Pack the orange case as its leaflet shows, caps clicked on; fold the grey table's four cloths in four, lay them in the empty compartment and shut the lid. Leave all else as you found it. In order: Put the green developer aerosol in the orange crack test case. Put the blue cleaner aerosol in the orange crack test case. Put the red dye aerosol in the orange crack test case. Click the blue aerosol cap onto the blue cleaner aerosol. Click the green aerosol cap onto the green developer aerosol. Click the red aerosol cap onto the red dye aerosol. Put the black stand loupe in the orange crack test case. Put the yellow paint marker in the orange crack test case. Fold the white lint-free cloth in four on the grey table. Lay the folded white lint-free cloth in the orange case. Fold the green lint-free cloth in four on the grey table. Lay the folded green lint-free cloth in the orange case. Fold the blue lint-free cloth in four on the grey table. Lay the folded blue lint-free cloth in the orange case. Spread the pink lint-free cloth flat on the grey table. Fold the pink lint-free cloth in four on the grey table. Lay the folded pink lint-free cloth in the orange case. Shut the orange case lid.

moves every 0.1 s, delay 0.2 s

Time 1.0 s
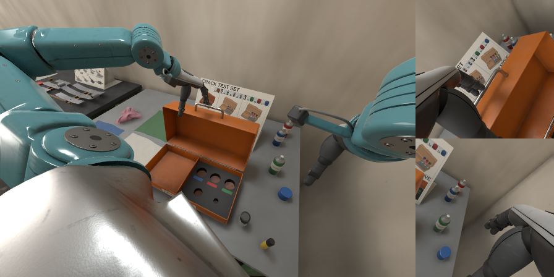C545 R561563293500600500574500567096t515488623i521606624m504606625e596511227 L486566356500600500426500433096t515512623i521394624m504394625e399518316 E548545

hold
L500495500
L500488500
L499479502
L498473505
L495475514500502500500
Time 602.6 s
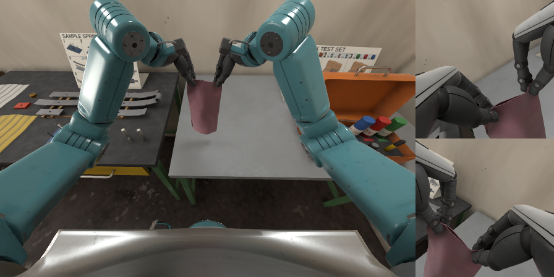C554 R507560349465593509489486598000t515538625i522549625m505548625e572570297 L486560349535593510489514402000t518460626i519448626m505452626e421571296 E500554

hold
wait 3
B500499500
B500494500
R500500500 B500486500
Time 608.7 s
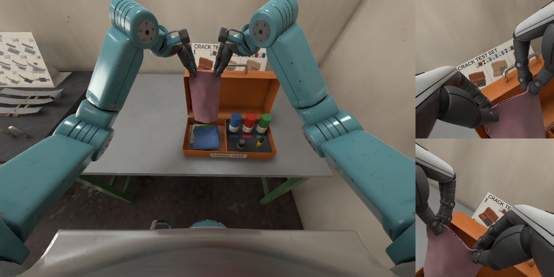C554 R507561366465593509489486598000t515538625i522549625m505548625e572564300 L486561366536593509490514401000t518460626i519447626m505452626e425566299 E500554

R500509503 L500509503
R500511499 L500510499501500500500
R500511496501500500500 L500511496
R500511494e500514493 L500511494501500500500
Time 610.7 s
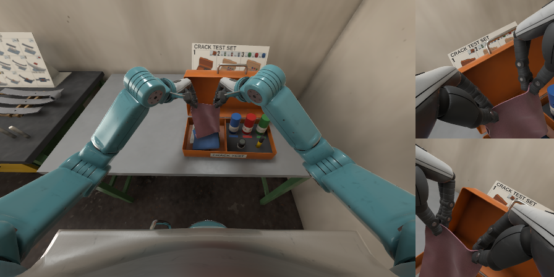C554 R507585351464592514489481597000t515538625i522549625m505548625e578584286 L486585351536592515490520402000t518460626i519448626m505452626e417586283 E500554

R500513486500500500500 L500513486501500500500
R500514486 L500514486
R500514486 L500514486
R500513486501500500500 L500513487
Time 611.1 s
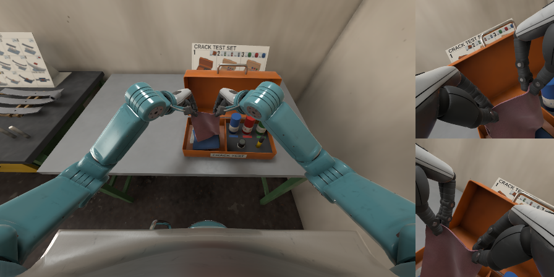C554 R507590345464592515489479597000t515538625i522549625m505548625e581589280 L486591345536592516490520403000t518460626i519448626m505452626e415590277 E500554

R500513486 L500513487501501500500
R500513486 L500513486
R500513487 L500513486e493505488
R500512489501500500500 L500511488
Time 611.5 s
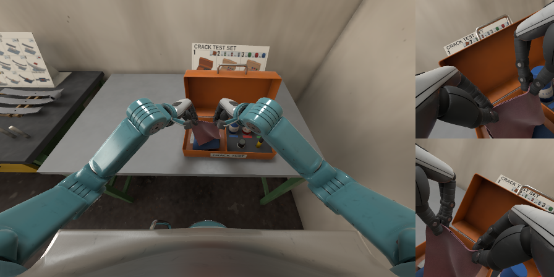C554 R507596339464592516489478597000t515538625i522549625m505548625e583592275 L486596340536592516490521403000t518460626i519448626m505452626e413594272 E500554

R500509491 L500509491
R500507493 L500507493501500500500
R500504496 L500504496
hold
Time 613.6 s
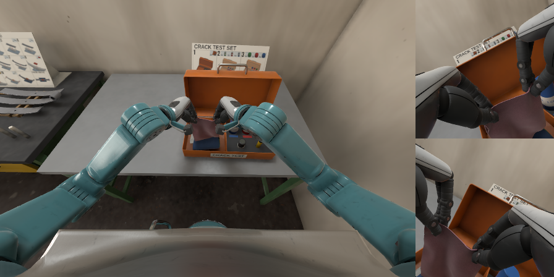C554 R507589338465590526493470595000t515538625i522549625m505548625e582593275 L486589337535590526493530405000t518460626i519448626m505452626e414594271 E500554

R500491503502501500500 L500491503
R500493502 L500494502501499500500
L500496501
hold
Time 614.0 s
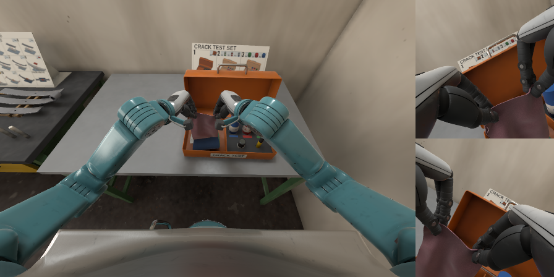C554 R507584339465589529494466594000t515538625i522549625m505548625e581591277 L486584339535589530495534406000t518460626i519448626m505453626e415593274 E500554

hold
hold
hold
hold
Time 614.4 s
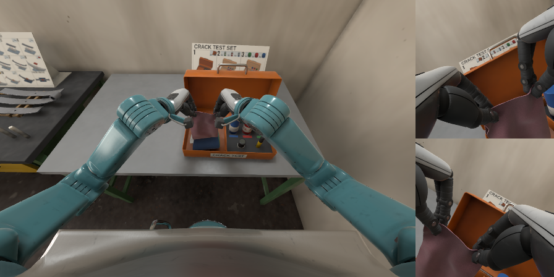C554 R507584339465589530494466594000t515538625i522549625m505548625e581591277 L486583339535589530495534406000t518460626i519448626m505453626e415592274 E500554

hold
R500501499 L500502499
R500503498 L500504498
R500505497 L500505496
R500506496 L500505496
R500507495 L499507495
R500508494 L499508495
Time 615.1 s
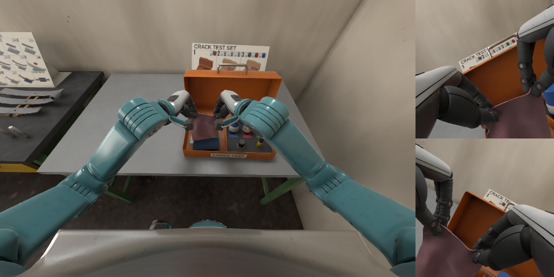C554 R507585339465589530494466594000t515538625i522549625m505548625e581592276 L486585338534589530495534406000t518460626i519448626m505453626e415593273 E500554

R500508494 L500508495
R500508495 L500508495
R500508495 L500508494
R500509494 L500507494
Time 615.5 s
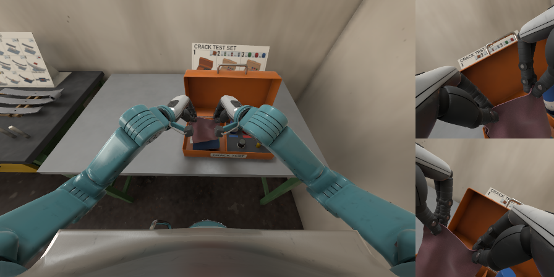C554 R507588336465589530494466594000t515538625i522549625m505548625e582594274 L486588336535589530495534406000t518460626i519448626m505453626e414595270 E500554

R500508494 L500508495
R500508495 L500508495
R500508495 L499508495e494501494
R500508495 L500508494
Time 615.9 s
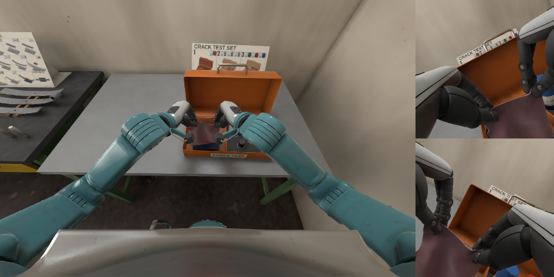C554 R507591334465589530494466594000t515538625i522549625m505548625e583595271 L486591334535589530495534406000t518460626i519448626m505453626e413596267 E500554

R500508494 L500507495
R500508494 L500507495
R500507495 L500507495
R500507496 L499507495
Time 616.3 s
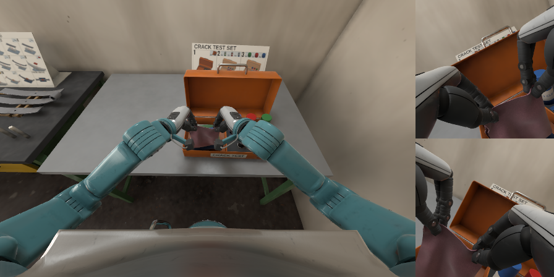C554 R507595332465589530494466594000t515538625i522549625m505548625e584597268 L486594332535589531495534406000t518460626i519448626m505453626e411597264 E500554

R500506497 L499506497
R500504498 L500504498
R500503498 L500502499
R500501499
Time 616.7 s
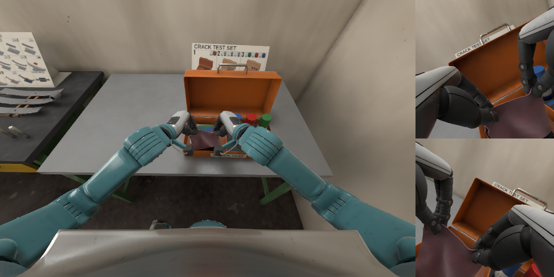C554 R507598330465589530494466594000t515538625i522549625m505548625e584598265 L486597330535589531495534406000t518460626i519448626m505453626e410598262 E500554

hold
hold
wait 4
R500497502e501497505 L500497503
R500493506e500495509 L500493506499500500500
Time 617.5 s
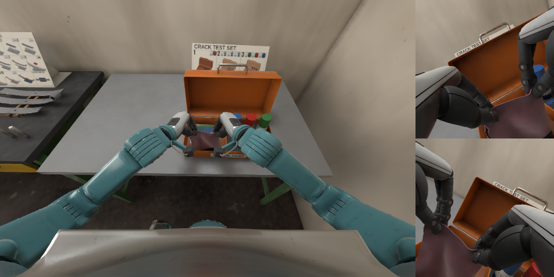C554 R507598329465589530494466594000t515538625i522549625m505548625e584598265 L486598330535589530495534406000t518460626i519448626m505453626e410598261 E500554

R500490510499500500500 L500490509
R500487512498500500500 L500487512498500500500
R500485514497500500500 L500485514497500500500
R500484515497500500500 L500484515
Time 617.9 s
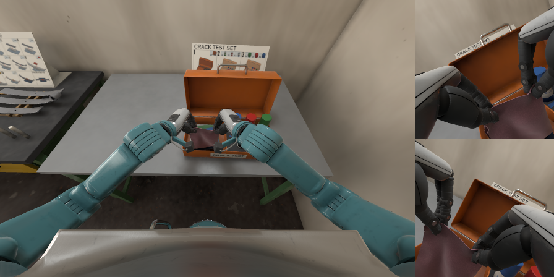C554 R507596332465589529494467594000t515538625i522549625m505548625e584597268 L486595332534589530495533406000t518460626i519448626m505453626e411597264 E500554

R500483516497500500500 L500483515498500499500
R500483515 L500483515497500499500
R500483515498500500500 L500483516497500500500
R500483515497500500500 L500483516498500500500
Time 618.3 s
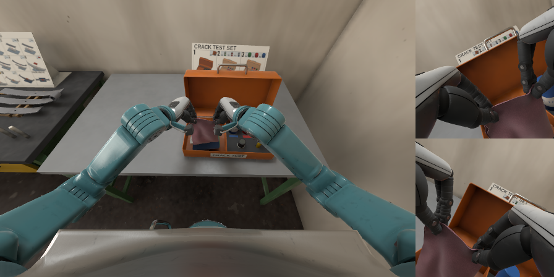C554 R507589338465590525494471595000t515538625i522549625m505548625e581593275 L486589338535590526495530405000t518460626i519448626m505452626e414594272 E500554

R500483515497500501500 L500483515498500500500
R501483515497500500500 L500483514497500500500
R500482515497500500500 L501483514497500500500
R500482515498500500500 L500482514497500500500
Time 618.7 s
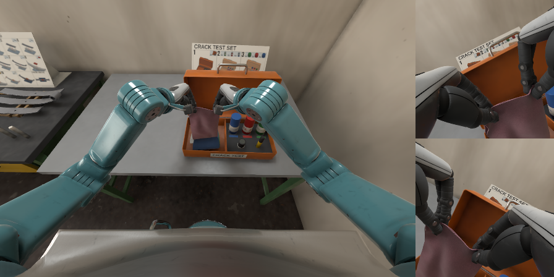C554 R507582344465591522494475597000t515538625i522549625m505548625e578588282 L486582344535591523495526404000t518460626i519448626m505452626e417589280 E500554

R500483514498500500500 L500482514497500500500
R500482514497500500500 L500482514497500500500
R501483515497501500500 L500483515497500500500
R501484515497500500500 L500485516497500500500
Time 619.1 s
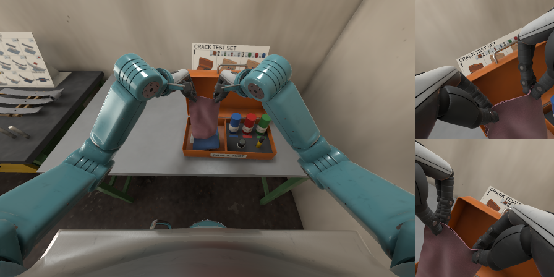C554 R507575350465592518494478597000t515538625i522549625m505548625e575582289 L486574350535592518495521402000t518460626i519448626m505452626e421583287 E500554

R500488514497500500500 L500488515498500500500
R500491514498500500500 L500491514498500500500
R500494513499500500500 L500494513
R501495513499500500500e499489506 L500496513499500500500
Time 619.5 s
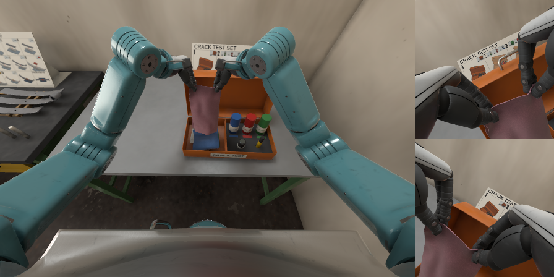C554 R507568356465593514494483598000t515538625i522549625m505548625e571576294 L486568356535593514495517402000t518460626i519448626m505452626e424577293 E500554

R501497513498500500500e501488507 L500497513498500500500
R500497513498500500500e502487507 L500497513
R500498513e502488506 L501498513499500500500
R501497513499501500500e501488506 L500497513499500500500e502489506
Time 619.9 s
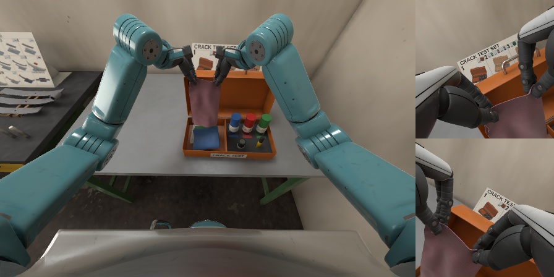C554 R507566362465593511494486599000t515538625i522549625m505548625e571571297 L486566362535593512495514401000t518460626i519448626m505452626e426573296 E500554

R501497513498500500500e499489505 L500497512498500500500e499488507
R500498512e497491505 L500497512e498487506
R499498509499500501500e499492503 L500498510499500500500e498489505
R500498506e501493503 L500499507e497492503
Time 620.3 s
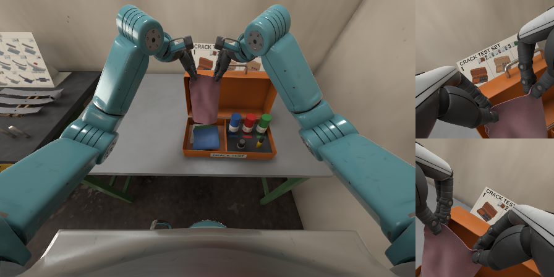C554 R507565367465593509494488599000t515538625i522549625m505548625e571566300 L486565367535593509495512401000t518460626i519447626m505452626e427568298 E500554

R501499504e502495502 L500499503
hold
R500500500
hold
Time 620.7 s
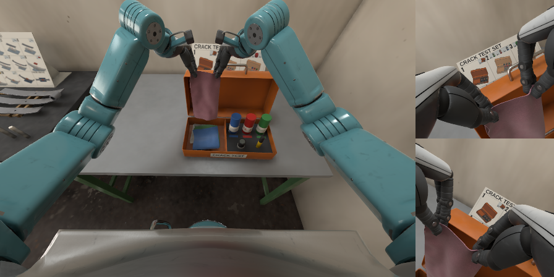C554 R507564370465593508494489599000t515538625i522549625m505548625e571563301 L486564370535593509495511401000t518460626i519447626m505452626e426565300 E500554

hold
hold
L500500500499500500500
hold
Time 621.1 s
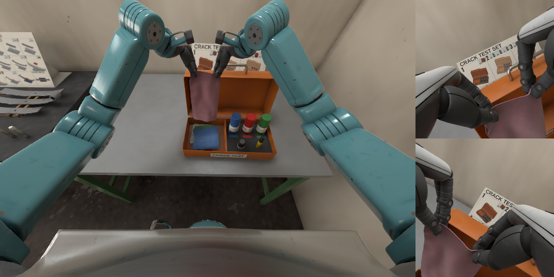C554 R507564370465593508494489599000t515538625i522549625m505548625e571563301 L486564370535593509495511401000t518460626i519447626m505452626e426565300 E500554

hold
hold
hold
hold
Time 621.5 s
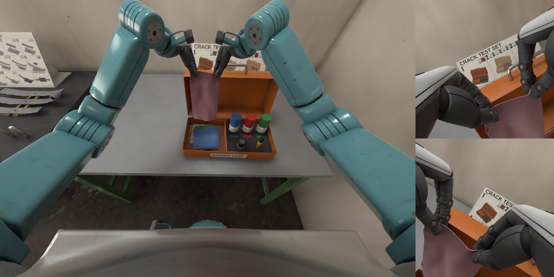C554 R507564370465593508494489599000t515538625i522549625m505548625e571563301 L486564370535593508495510401000t518460626i519447626m505452626e426565300 E500554

hold
hold
hold
R500502499 L500502499
R500504498 L500504498501500500500
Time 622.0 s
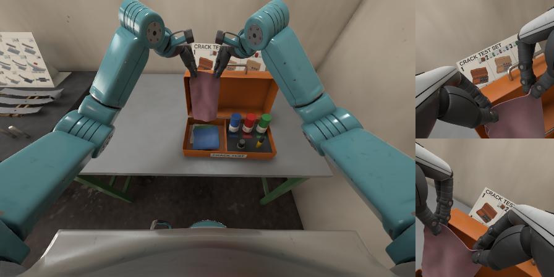C554 R507564370465593508494489599000t515538625i522549625m505548625e571563301 L486564370535593508495510401000t518460626i519447626m505452626e426565300 E500554

R500507497501500500500 L499507498
R499509497 L499509497501500500500
R499510496501500500500 L499510496502500500500
R500510495502500500500 L500510495
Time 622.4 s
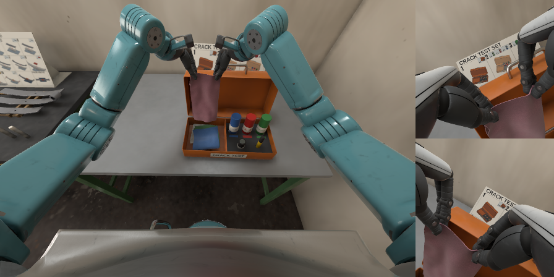C554 R507567369465593509494488599000t515538625i522549625m505548625e571564300 L486566369535593509495511401000t518460626i519447626m505452626e425566299 E500554

R500510494502500500500 L500510493502500500500
R500509493502500500500 L500510492
R500510491502500500500 L500510491502500500500
R500510490502500500500 L500509490
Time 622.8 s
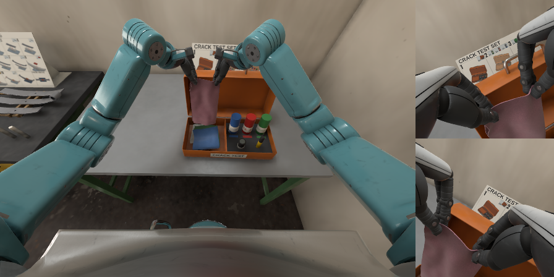C554 R507571367465593511494486599000t515538625i522549625m505548625e573568298 L486571367535593512495514401000t518460626i519448626m505452626e424570296 E500554

R500510489 L500509490502500500500
R500509489502500500500 L500510489
R500509489 L500509489502500500500
R500509489502500500500 L500509489502500500500
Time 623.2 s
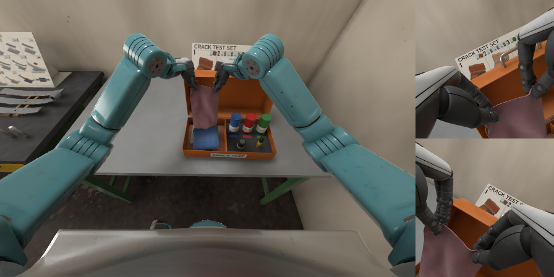C554 R507575363465593514494483598000t515538625i522549625m505548625e575573295 L486574363535593514495517402000t518460626i519448626m505452626e421575293 E500554

R500508490502500500500 L500509490502500500500
R500509490502500500500 L500509490
R500509489 L500509489501500500500
R500510489501500500500 L499509489501500500500
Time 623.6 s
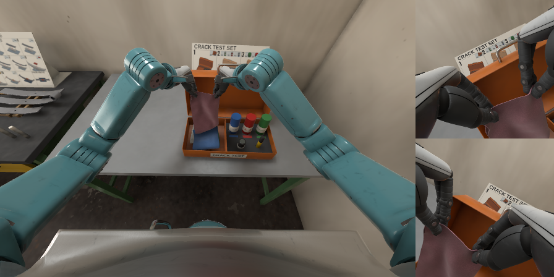C554 R507578359465592517494480598000t515538625i522549625m505548625e577577292 L486578359535592517495520402000t518460626i519448626m505452626e419579290 E500554

R500510489501500499500 L499510489501500500500
R500511489501500499500 L500511489501500500500
R500511489501500500500 L500511489501500500500
R500510489 L500511489
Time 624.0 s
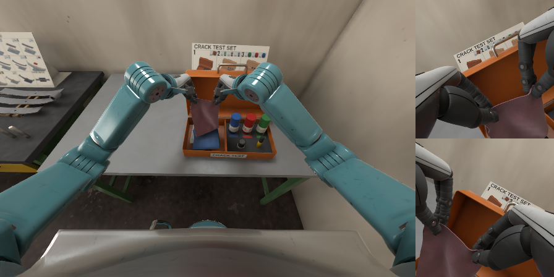C554 R507582354465592519494478597000t515538625i522549625m505548625e579581288 L486582354535592518495521402000t518460626i519448626m505452626e417583286 E500554

R500510489501500500500 L500510490501500500500
R500511489 L500510490
R500511489 L500510489501501500500
R499510489501500500500 L499510489
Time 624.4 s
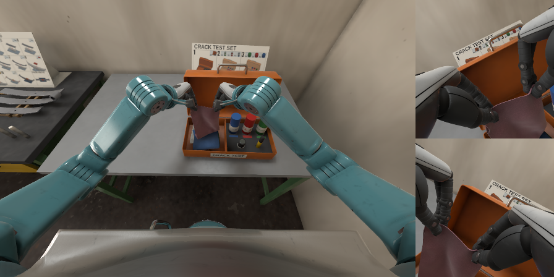C554 R507587349465592520494477597000t515538625i522549625m505548625e581584285 L486587349535592520495523403000t518460626i519448626m505452626e416586282 E500554

R500511490 L499511489501500500500
R500511490 L500511490
R500511490 L500511489
R500511490 L500511490e494504491
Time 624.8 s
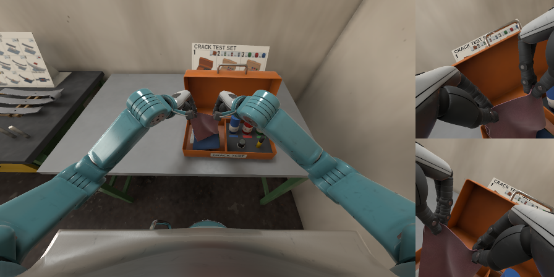C554 R507592345465591521494476597000t515538625i522549625m505548625e582588281 L486591345535591521495524403000t518460626i519448626m505452626e414590277 E500554

R500511490 L500511490
R500511490 L500511490
R500510490 L500511489
R500511490e506503493 L500510490
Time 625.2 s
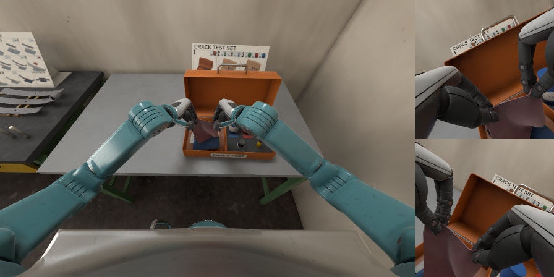C554 R507596341465591521494476597000t515538625i522549625m505548625e584590277 L486596341535591521495524403000t518460626i519448626m505452626e412592273 E500554

R500510490e506503493 L500510491
R500509491 L500509491
R500507493 L500507493
R500506495 L500506495
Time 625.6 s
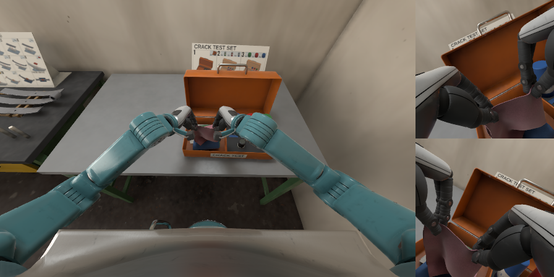C554 R507600336465591521494476597000t515538625i522549625m505548625e586592273 L486600336535591521495524403000t518460626i519448626m505452626e411594269 E500554

hold
L500501499
hold
hold
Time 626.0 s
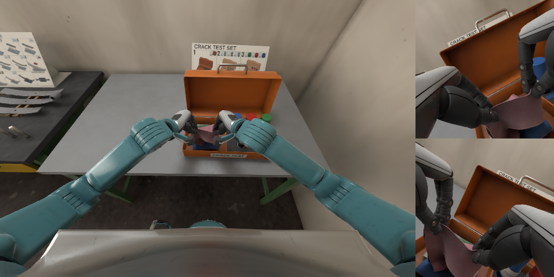C554 R507603335465591521494476597000t515538625i522549625m505548625e586593271 L486602334535591521495524403000t518460626i519448626m505452626e410595267 E500554

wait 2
R500499499 L499499500
R499498499 L499498500
R499498499501500500500 L499496499501500500500
R499497500 L499495499
R498496499501500500500 L498495498501500500500
R498496499 L498495498501500500500
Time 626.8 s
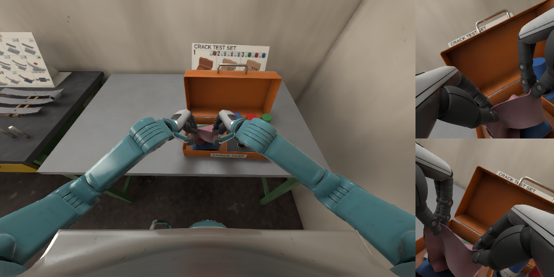C554 R506602334465591521494475597000t515538625i522549625m505548625e586593271 L485601334535591521495525403000t518460626i519448626m505452626e410595267 E500554

R498496499501500500500 L498495498501500500500
R498496499 L498494499501500500500
R499496499501500500500 L498494499501500500500
R499497499 L499495499501500500500
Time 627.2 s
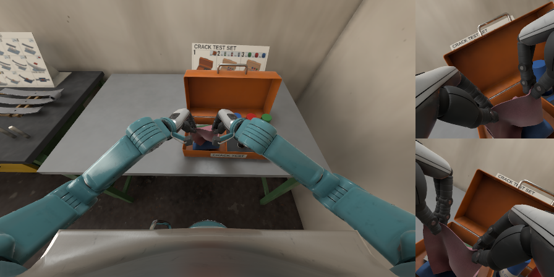C554 R506600334465591523494474596000t515538625i522549625m505548625e585593272 L485599334535591523495526404000t518460626i519448626m505452626e409595267 E500554

R499498500501500500500 L499496499
R499498500 L499497499
hold
hold
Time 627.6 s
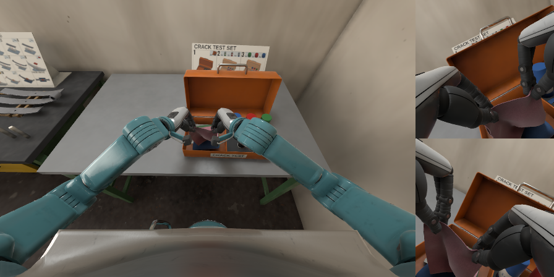C554 R505599334465591524494473596000t515538625i522549625m505548625e585593272 L484597333535591524495527404000t518460626i519448626m505452626e409595267 E500554

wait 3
R501500500 L501500500
R502499500 L502501501
R504499500 L503502502
R505499500 L504503502501500500500
